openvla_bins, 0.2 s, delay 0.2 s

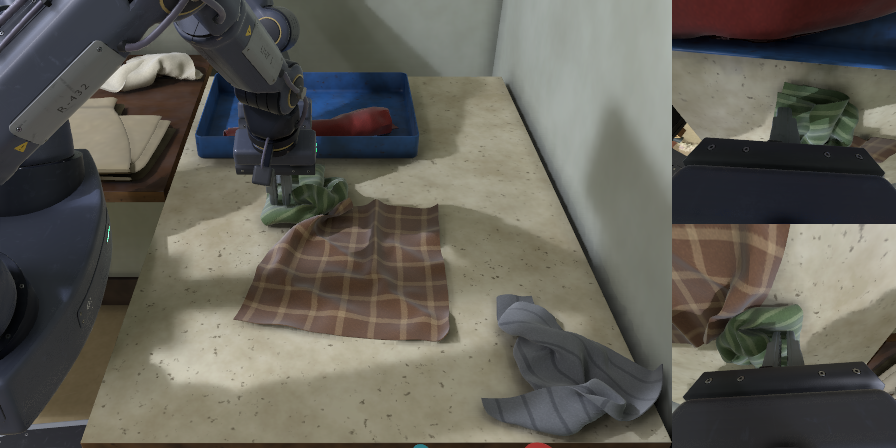R -84 -43 1044, 0 60 80, -100 -1 0, 8. L -94 -79 1109, -1 94 33, 100 1 0, 0. Base. Camera 611, 0 -81 -59

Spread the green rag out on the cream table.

128 128 128 128 128 128 11 128 128 128 128 128 128 0 128 128 128
